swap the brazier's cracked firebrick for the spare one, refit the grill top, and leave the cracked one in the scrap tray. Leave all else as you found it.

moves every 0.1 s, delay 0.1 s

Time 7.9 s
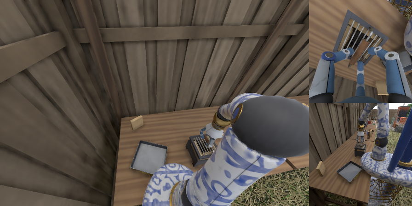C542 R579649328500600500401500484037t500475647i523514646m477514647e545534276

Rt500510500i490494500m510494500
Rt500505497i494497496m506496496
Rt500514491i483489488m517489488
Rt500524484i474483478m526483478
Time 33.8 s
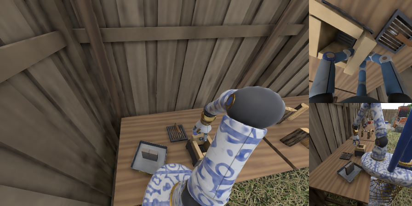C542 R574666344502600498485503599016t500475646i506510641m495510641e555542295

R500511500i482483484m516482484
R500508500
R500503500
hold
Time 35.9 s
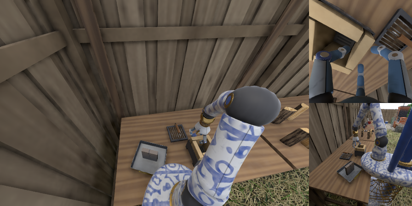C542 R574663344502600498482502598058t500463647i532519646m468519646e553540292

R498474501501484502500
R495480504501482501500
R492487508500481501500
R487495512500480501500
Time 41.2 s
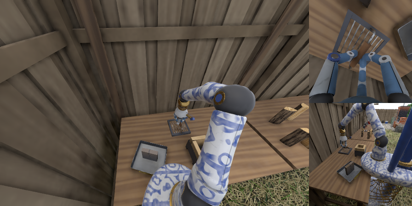C542 R545653371501600500401501484011t500484645i505511642m494511642e554546303

R519459476
R525468468
R529478463500500500500
R531484460
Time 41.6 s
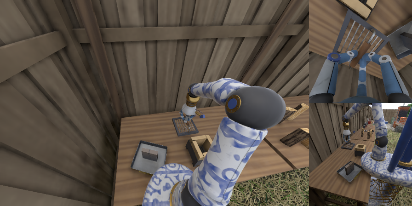C542 R555640359500600500401500484011t500484645i505511642m494511642e551538287

R532487459
R532488459
R532489459
R531491460
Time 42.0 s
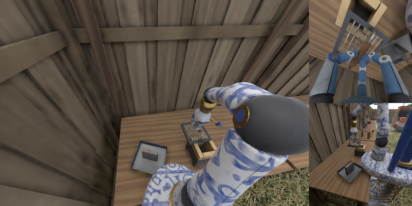C542 R570635339500600500401500484011t500484645i505511642m494511642e544534274

R528502464
R524515470
R515519482
R506516493
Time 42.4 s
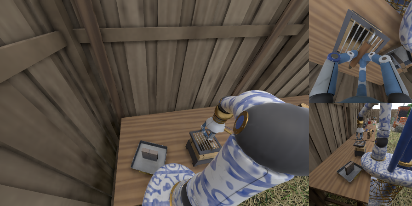C542 R578640329500600500401500484011t500484645i505511642m494511642e542533270

R501509498
R500504500
R500500500
hold
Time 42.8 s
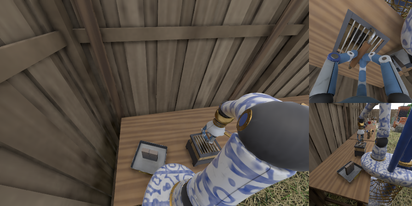C542 R578643329500600500401500484011t500484645i505511642m494511642e544534271

R500499500
hold
hold
hold
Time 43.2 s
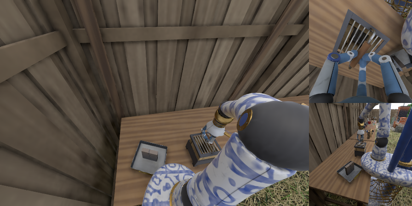C542 R578644329500600500401500484011t500484645i505511642m494511642e544534272

R503502499500499502500
R505506499501499504500
R505509499
R502510500
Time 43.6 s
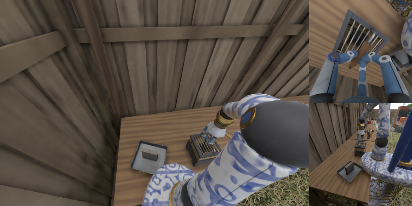C542 R579646329496600501401496483011t500484645i505511642m494511642e547534273

R500510500
R500509500
R500505499
hold
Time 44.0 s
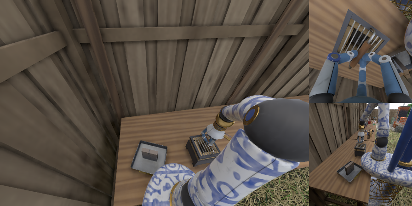C542 R580650329496600501401497483011t500484645i505511642m494511642e550535275

hold
R499502500t500526484i481482482m519482483
Rt500516491i489487490m510487491
R500502500t500496499i509499501m491499501
Rt500481501i524508505m476507505
Rt500479501i527509505m475508505
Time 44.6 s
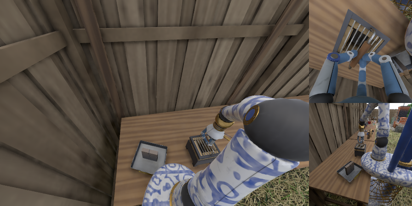C542 R580651329496600501401497483014t500481645i507511641m492511641e550535275

Rt500482501i526510504m476509504
Rt500494500i511504501m489504501
R500497500i503500500m497501500
R499487500
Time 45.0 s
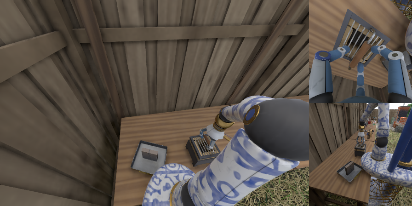C542 R580651329496600501401497483061t500462646i534520647m466519647e550535275

R499475499500500499500i498499500
R497462497500500498500
R495453493499499498500t500497500i503502500m497502500
R489453485t500491500i508505500m492505500
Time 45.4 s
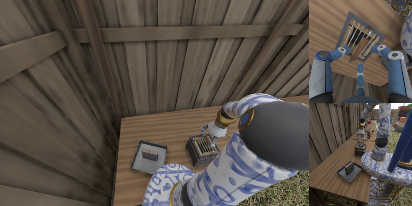C542 R579639328499600501401499483059t500462646i532519647m467519646e539533268

R485459478500500499500t500486500i513507500m488507500e455499476
R485470478t500483500i515509500m485509500
R488481483
R494491491
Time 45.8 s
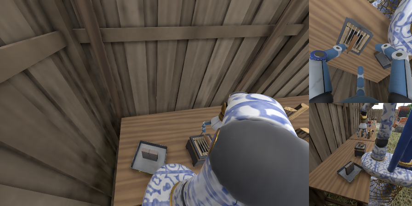C542 R574623320501600501401501483091t500446646i546527647m454526647e523533260

R498497497499500501500
hold
hold
hold
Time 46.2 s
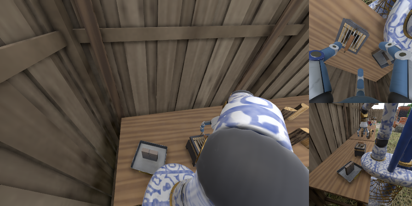C542 R573622318500600500401500483099t500442646i550529647m450529646e523533259

hold
hold
hold
hold
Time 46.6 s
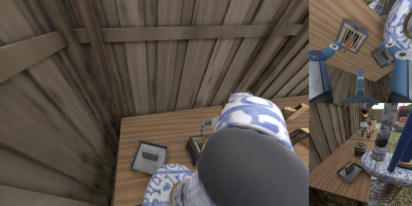C542 R573622318500600500401500483099t500442646i550529647m450529646e523533259

hold
hold
hold
hold
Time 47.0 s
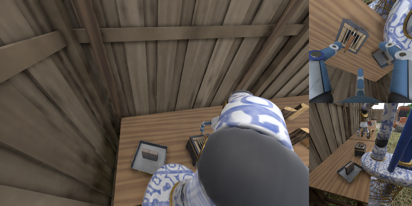C542 R573622318500600500401500483099t500442646i550529647m450529646e523533259

done
